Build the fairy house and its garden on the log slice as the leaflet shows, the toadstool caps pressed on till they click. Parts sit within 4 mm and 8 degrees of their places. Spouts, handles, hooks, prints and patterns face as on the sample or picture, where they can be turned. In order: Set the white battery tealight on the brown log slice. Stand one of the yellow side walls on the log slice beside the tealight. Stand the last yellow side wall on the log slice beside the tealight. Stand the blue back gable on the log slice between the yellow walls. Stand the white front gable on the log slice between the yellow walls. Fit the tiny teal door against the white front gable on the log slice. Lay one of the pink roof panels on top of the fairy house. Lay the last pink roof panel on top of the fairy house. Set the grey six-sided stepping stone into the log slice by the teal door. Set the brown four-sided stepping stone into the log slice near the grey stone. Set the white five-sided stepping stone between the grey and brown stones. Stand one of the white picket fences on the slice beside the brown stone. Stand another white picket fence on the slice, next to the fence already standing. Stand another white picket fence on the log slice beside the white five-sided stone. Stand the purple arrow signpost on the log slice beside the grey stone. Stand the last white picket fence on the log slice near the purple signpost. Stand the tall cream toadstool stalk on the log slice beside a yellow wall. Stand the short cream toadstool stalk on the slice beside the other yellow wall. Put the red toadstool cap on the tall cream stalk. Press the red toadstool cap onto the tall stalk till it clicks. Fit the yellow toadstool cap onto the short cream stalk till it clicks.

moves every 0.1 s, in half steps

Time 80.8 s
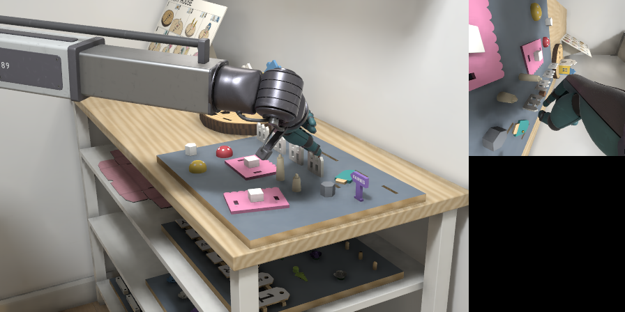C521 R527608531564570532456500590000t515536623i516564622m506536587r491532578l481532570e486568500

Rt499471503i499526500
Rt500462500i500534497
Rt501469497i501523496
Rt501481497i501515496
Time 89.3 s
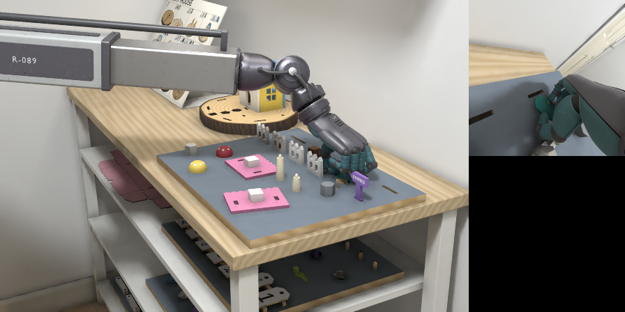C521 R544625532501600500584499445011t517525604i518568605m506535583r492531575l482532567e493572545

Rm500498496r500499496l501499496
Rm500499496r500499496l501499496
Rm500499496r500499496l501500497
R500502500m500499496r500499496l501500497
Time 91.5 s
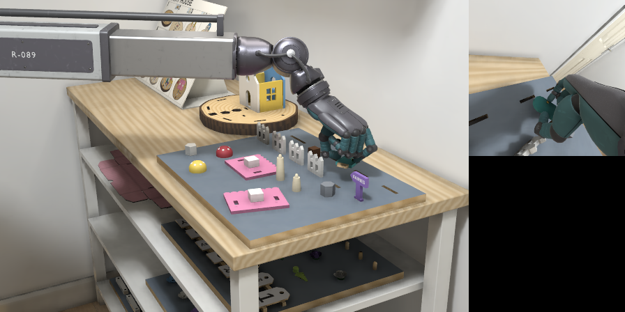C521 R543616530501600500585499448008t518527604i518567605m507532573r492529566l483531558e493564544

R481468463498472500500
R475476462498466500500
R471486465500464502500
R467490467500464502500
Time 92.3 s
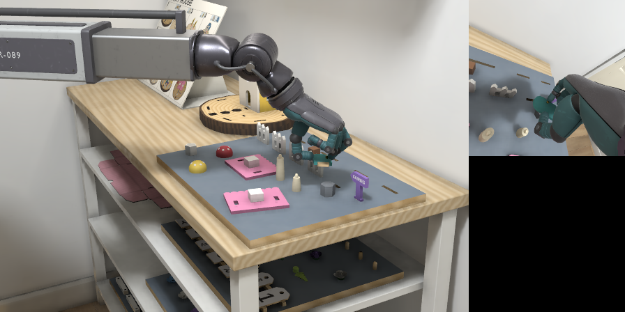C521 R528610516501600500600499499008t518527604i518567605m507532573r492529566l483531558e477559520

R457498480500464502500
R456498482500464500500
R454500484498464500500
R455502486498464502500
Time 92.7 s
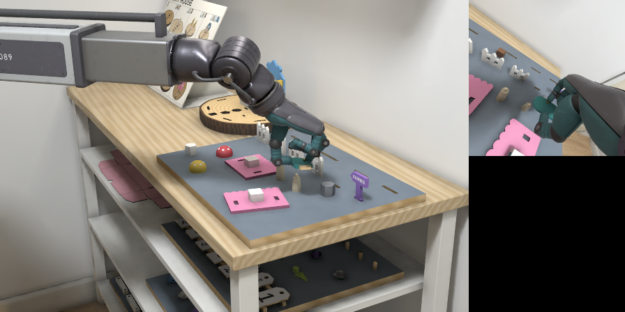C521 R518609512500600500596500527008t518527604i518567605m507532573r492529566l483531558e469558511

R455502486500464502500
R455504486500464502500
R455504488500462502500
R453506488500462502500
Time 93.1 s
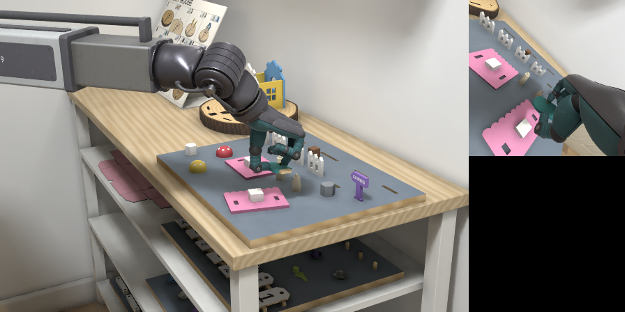C521 R508610509500600500585500553008t518527604i518567605m507532573r492529566l483531558e463559502

R453510488500466502500
R460520491500476502500
R468528494500486502500
R483526497
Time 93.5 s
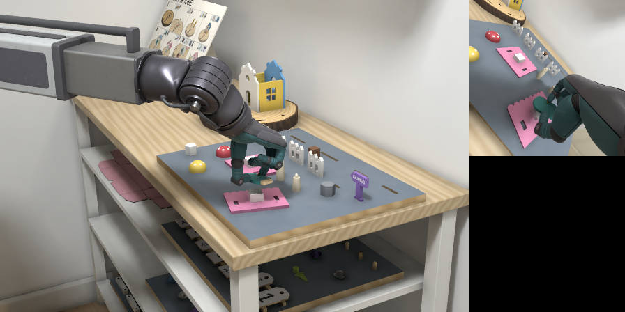C521 R499615507500600501575500566008t518527604i518567605m507532573r492529566l483531558e459562497

R496518499
hold
R502502502
hold
hold
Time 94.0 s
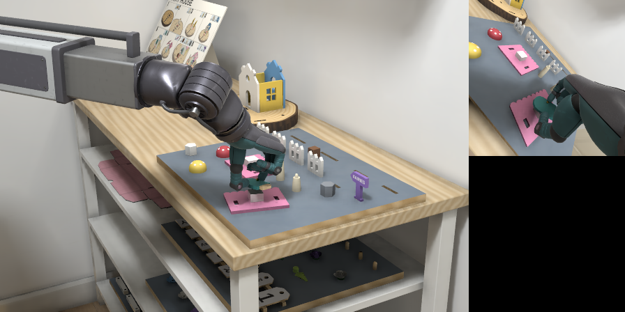C521 R499616507499600501575500566008t518527604i518567605m507532573r492529566l483531558e458564497

hold
hold
Rt499503499i501493497
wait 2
R500504502
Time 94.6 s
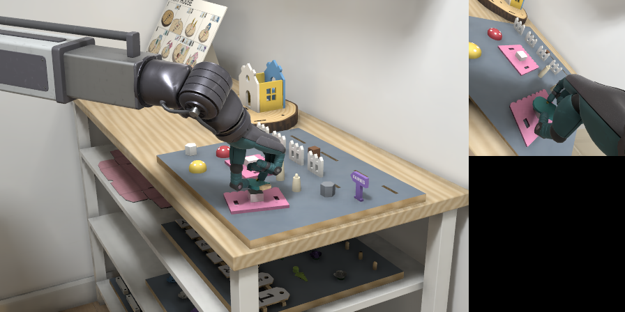C521 R499616507499600501575500566008t517527605i518567605m507532573r492529566l483531558e458564497

R500508502498498500500
R502510502
R502508502
R500506502
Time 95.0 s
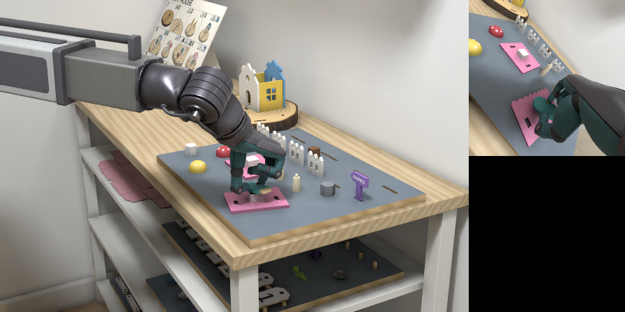C521 R499618507499600500575501566008t517527605i518567605m507532573r492529566l483531558e459565497

R500506502
hold
R502504502
R502500502
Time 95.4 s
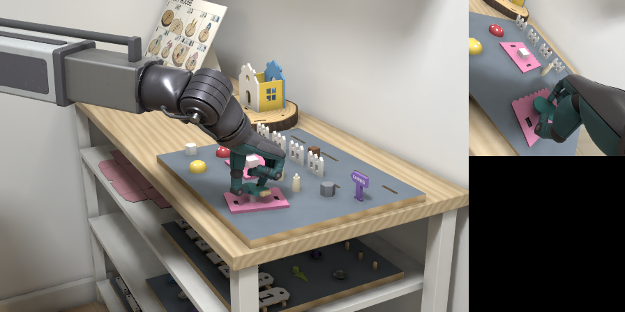C521 R499619507499600500575501566008t517526605i518566605m507532573r492529566l483531558e459566497

hold
hold
hold
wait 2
R500502500t500502499i501497499r500500499
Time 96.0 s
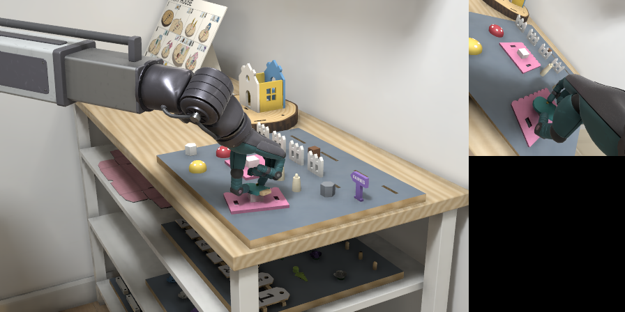C521 R499619507499600500575501566008t517527605i518566605m507532573r492529566l483531558e459566497

Rt500500499i500500499r500500499l501500500
Rt500499500i500501500r499500500l499500500
R502500502r499500500l500500501
R502498502t500498501i500502501r500500499l500500501
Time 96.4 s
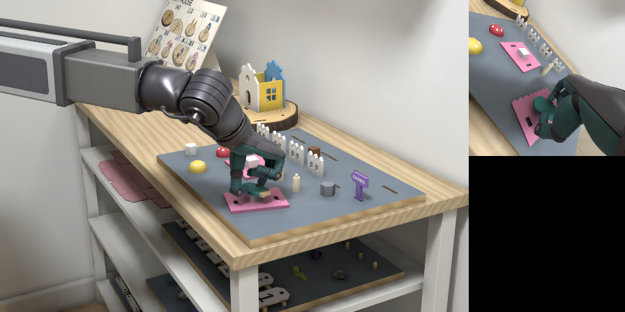C521 R499619507499600500575501566009t517526605i518567605m507532573r492529566l482531558e459566497

R500496502t500498500r501500500l501500500
Rt499496500i499506500m500501506r500500503l501500504
R500496502i499506500m500502509l500501505
R502490502m500502510r499499506l500501508
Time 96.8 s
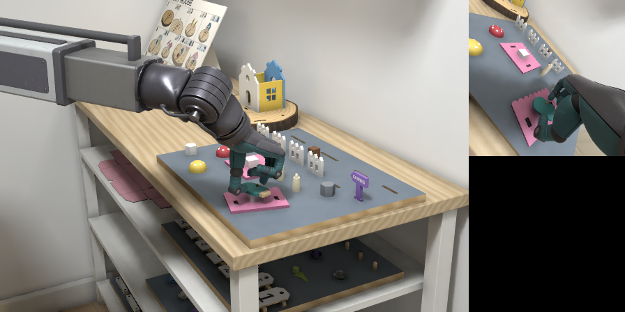C521 R499618507499600500575501566016t517522605i517572605m507533578r492529569l482531561e458565497

R502484502m500503508r500500506l500500504
R502482502l500500506
R500484502m500502503r500501503l500500505
Rl500501502
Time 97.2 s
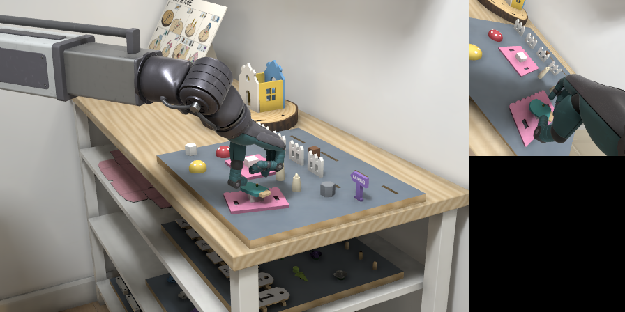C521 R499615507499600500575501566019t516521605i517574605m507536585r492529575l482531567e458562497

R502498500r499501502l500501502
Rl500501502
Rr500501501
Rr500501501
Rt501498503i499504505
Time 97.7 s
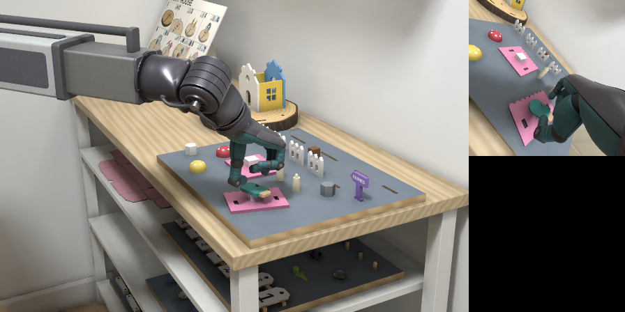C521 R499614507499600500575501566019t517521605i517574606m507536586r491531578l482532570e459562497

Rt501490511i498513512
Rt500480515i498522513
Rt498475512i500523507
Rt498479506
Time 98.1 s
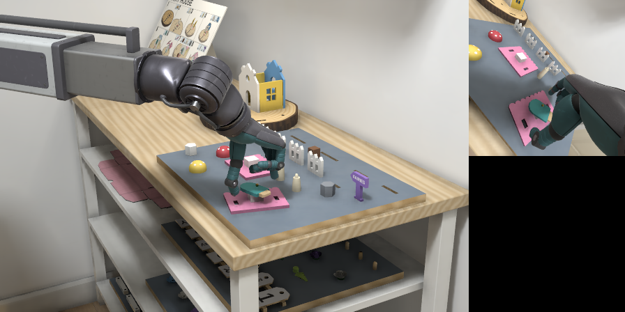C521 R499614507499600500575501566054t516498621i515599619m507537586r491531578l482532570e459562497

Rt501488501i501507499
hold
Rt500498500
R500498502500502500500t498503501i500499501
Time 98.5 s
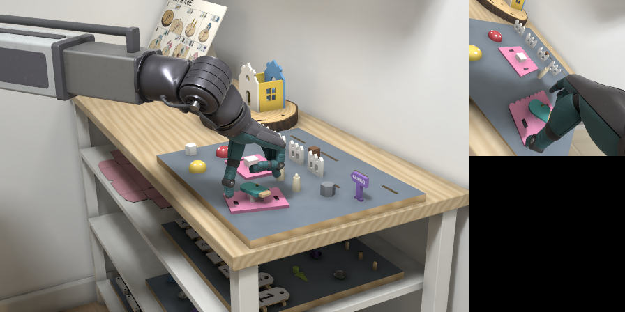C521 R499614507499600500575501566064t517490622i516603618m507537586r491531578l482532570e459562497

R500496502500508498500t498507501i500496502
R500492502497516496500t499510500i500493502
R501492504495524497500t499511500i499491503
R501494504495530495500t500510499i500491502
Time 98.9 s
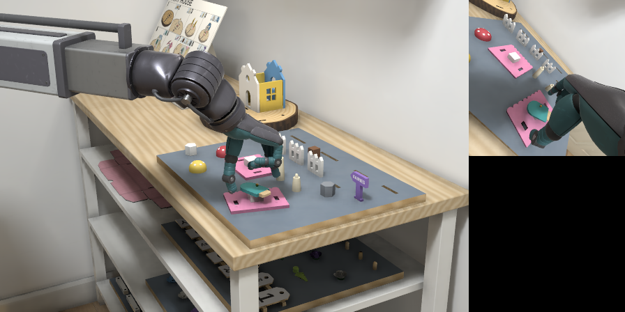C521 R499612507501600498584500554048t515502622i515595621m507537586r491531578l482532570e455561500

R501494504495532493500t500510500i500493502
R500494502495534493500t500510500i500492501
R500496502497536493500t500508500i500491501
R501496504496534491500t500506500i500490501
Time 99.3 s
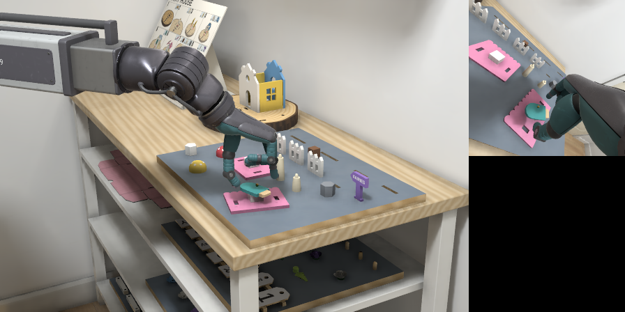C521 R499611507506600494595496530032t515513622i515584623m507537586r491531578l482532570e449560507

R503496504496534491500t500504500i500491500
R502496502497536493500t500504500
R503496504497534493500t500502500i500501500
R505496503496534491500t500500499i500495500m500499499r500500498l501500500
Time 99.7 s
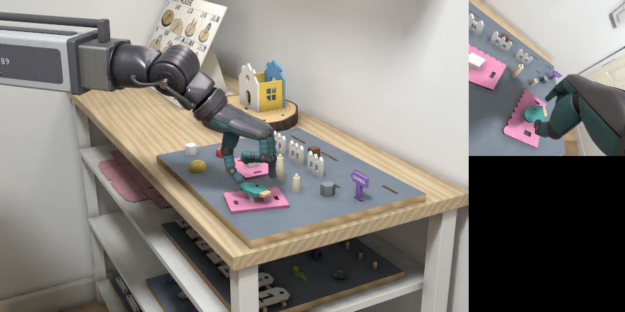C521 R499610507510599489599491504025t515517622i515578623m507537586r491531578l482532570e444561515

R507496503496534489500t500496500i500499500m500500501r500500499l501500501
R509496502498534488500t500499500
R509496502498534490500i500499500m500500501
R509496502498534490500t500506499i500493500m500499497r500499497l501500498
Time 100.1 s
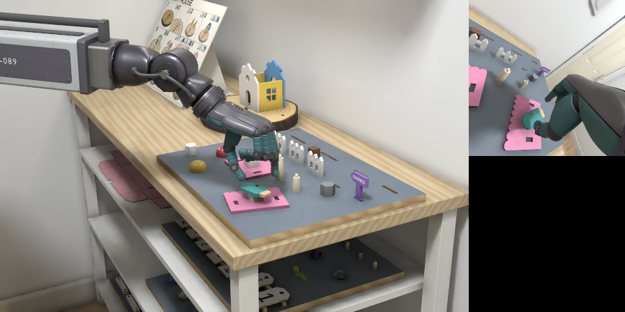C521 R501609507514598484596482479025t515516622i516575623m507536587r491531578l482532570e442562523

R507496505500534488500t500502500i500501500m499500500r500500499l500500501
R507498505500534488500t500501500l500500501
R505498505500534488500r500500501
R503498506500534488500
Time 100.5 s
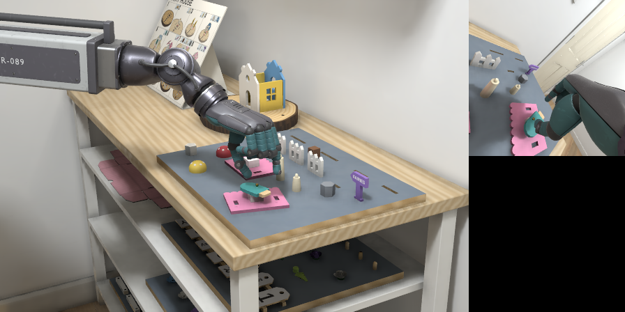C521 R502609508519596480585474455023t515518622i516576623m506536587r491531578l482532570e443564531

R501498506502534487500
R499498506501534486500i499500500
R497498507501534486500
R495498507502530487500
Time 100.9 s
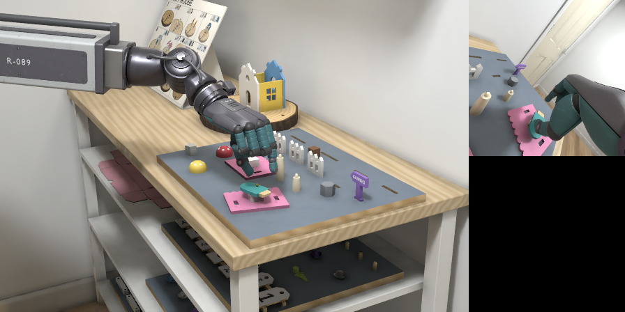C521 R502608509523594476570467437023t515518622i515576623m506536587r491531578l482532571e444567539

R497500505500518492500
R500500502
R502500502500502500500
hold
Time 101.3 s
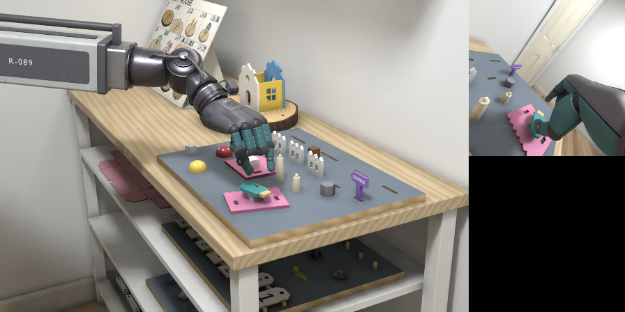C521 R501608509524594474563465431023t515518622i515576623m506536587r491531578l482532571e444567541

hold
R496500503501514496500
R491500506502528487500
R489500508503532483500
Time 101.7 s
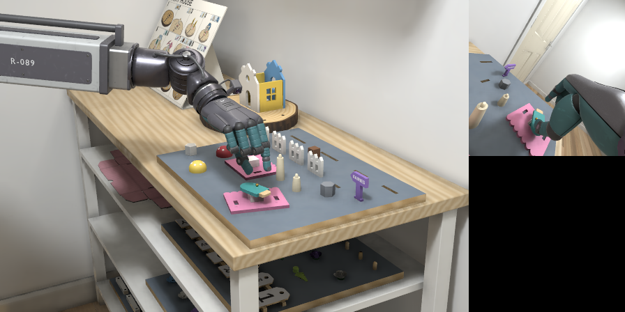C521 R500607510527592472551462423023t515518622i515576623m506536587r491531578l482532571e445568544

R487500507503532485500
R487500507503532485500
R489502506505532485500
R491502506505530483500
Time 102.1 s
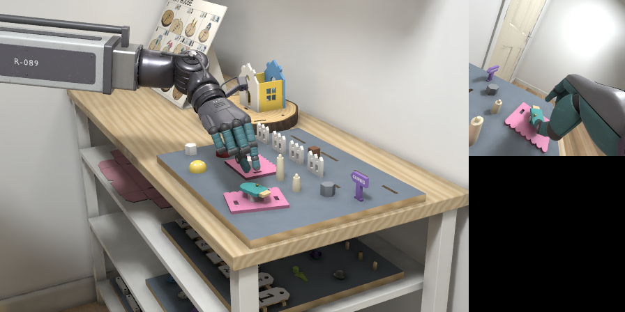C521 R497607511530590468529460413023t515518622i515576623m506536587r491531578l482532571e446570550

R491502506505530483500
R491502508505532485500
R491502506505530485500
R493502503507530482500
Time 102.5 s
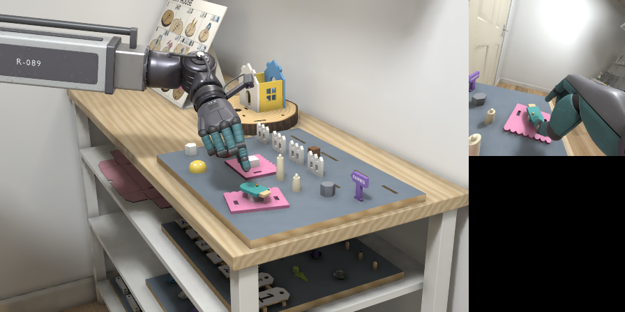C521 R495608512535587464499462408023t515518622i515576623m506536587r491531578l482532571e449572554

R495502505507530482500
R497502505507530482500
R497502505506530480500
R497502505506530480500
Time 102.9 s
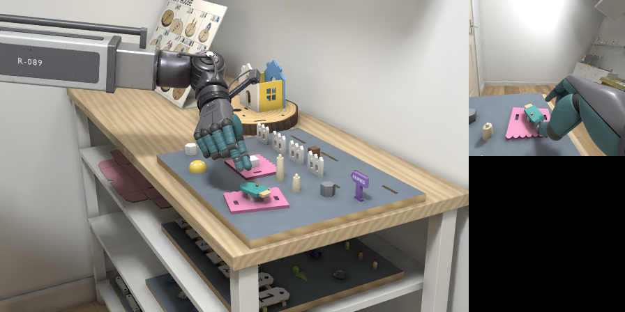C521 R494608513539583460472469409023t515518622i515576623m506536587r491531578l482532571e454572557

R497502505509528482500
R497504505509528482500
R497504505508528480500
R499504504508526480500
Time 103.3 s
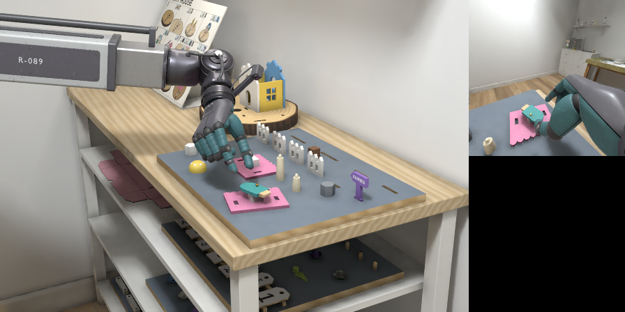C521 R493608514542579456449481416023t515518622i515576623m506536587r491531578l482532571e458572558

R499504504508526480500
R497504505508528478500
R499506504510526480500
R502512502509520484500
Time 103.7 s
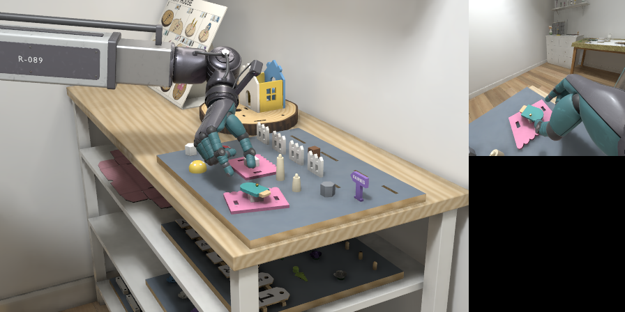C521 R492609514545576453433494426023t515518622i515576623m506536587r491531578l482532571e461571559

R506516497506514487500
R509518492503508493500
R508514490
R507508495
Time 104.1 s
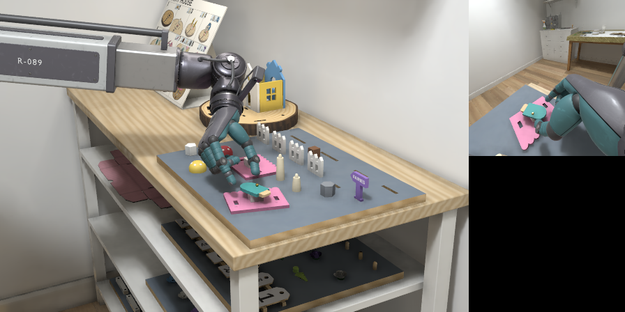C521 R494612513546574452428500431023t515518622i515576623m506536587r491531578l482532571e464573557

hold
hold
hold
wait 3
R505506495500502502500
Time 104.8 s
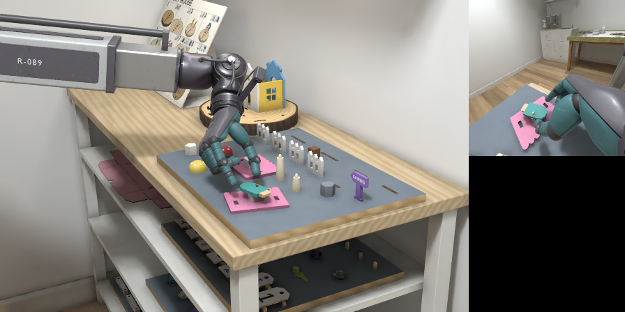C521 R494613513546574452428500431023t515518622i515576623m506536587r491531578l482532571e464574557

R510514490500504502500
R512516490
R511514492
R507510495
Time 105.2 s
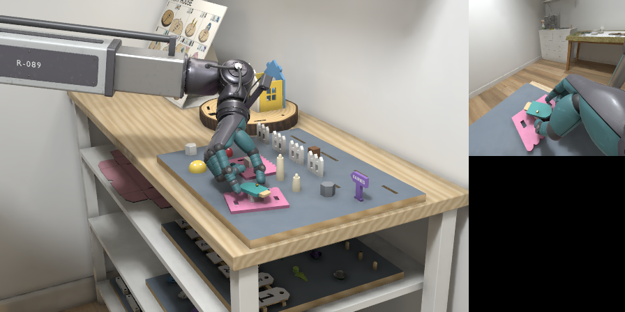C521 R496616510545575451427500432023t515518622i515576623m506536587r491531578l482532571e467576555

R506508497
hold
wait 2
Rt500503500i500497500
Rt500507500i500493500
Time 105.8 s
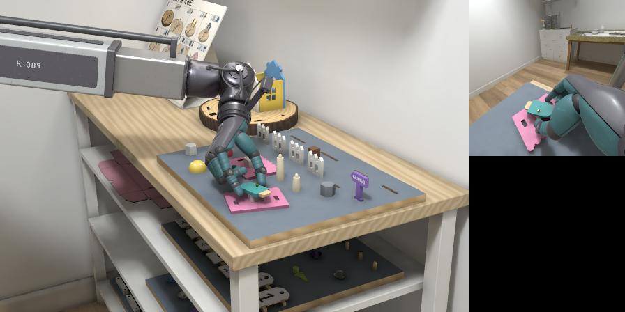C521 R496617510545575451427500432023t515519622i515576623m506536587r491531578l482532571e468577555

Rt500510500i500490500
Rt500511500i501489499
Rt500506500i500497500
Rt501505498i501492499m501499499r500500498l501500499
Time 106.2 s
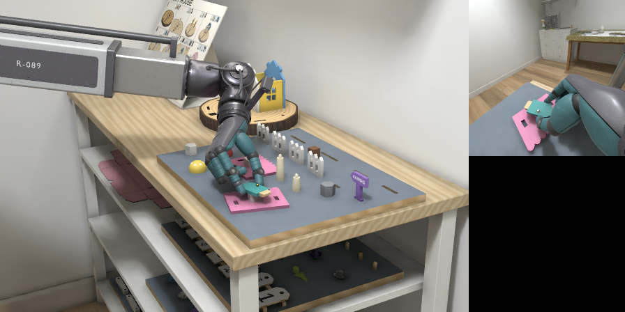C521 R496617510545575451427500432012t515526623i515569623m506536587r491531578l482532571e468577555

Rt501513495i502484497m501498496r500499496l501499497
Rt502519493i504477494l502499496
Rm500498496r500499496l502499496
Rt502522493i503478495m500498496r500499496l502500496
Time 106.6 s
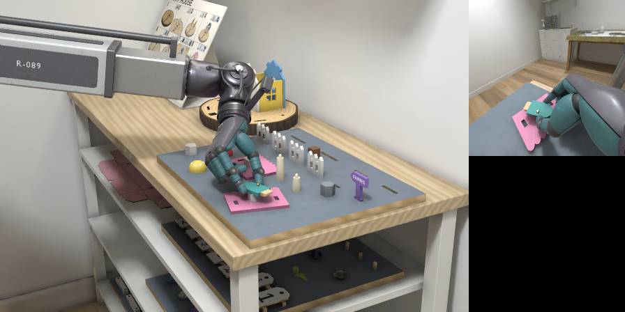C521 R496617510545575451427500432010t515526622i517567623m507534583r492530575l483531566e468577555

Rm500498496r500499496l501500496
Rm500499496r500499496l501499496
Rt503522493m500499496r500499496l501499496
R500492500m500499496r500499496l501500497
